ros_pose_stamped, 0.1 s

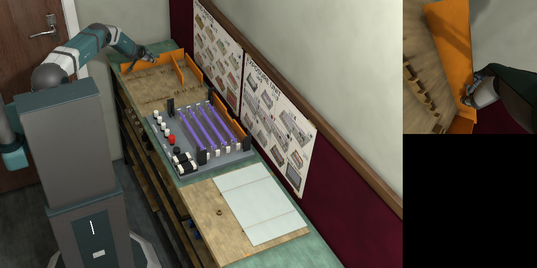R 635 -536 872, 3 -70 -71, 100 1 3, 18, tips 15 31 125, 23 63 125, 7 63 125. Base. Camera -1279 75 2225, 66 -31 -68, -42 -91 0
pose: {position: {x: 0.6354, y: -0.5358, z: 0.8721}, orientation: {x: 0.656, y: 0.653, z: -0.255, w: 0.280}}
gripper: {position: 0.0177}
thumb: {thumb_x: 0.0146, thumb_y: 0.0306, thumb_z: 0.1246}
index: {index_x: 0.0235, index_y: 0.0631, index_z: 0.1251}
middle: {middle_x: 0.0068, middle_y: 0.0633, middle_z: 0.1251}
base: {forward: 0.0000, left: 0.0000, turn_left: 0.000}

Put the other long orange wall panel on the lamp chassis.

pose: {position: {x: 0.6354, y: -0.5358, z: 0.8621}, orientation: {x: 0.656, y: 0.653, z: -0.255, w: 0.280}}
gripper: {position: 0.0182}
thumb: {thumb_x: 0.0147, thumb_y: 0.0303, thumb_z: 0.1246}
index: {index_x: 0.0235, index_y: 0.0638, index_z: 0.1250}
base: {forward: 0.0001, left: 0.0000, turn_left: 0.000}
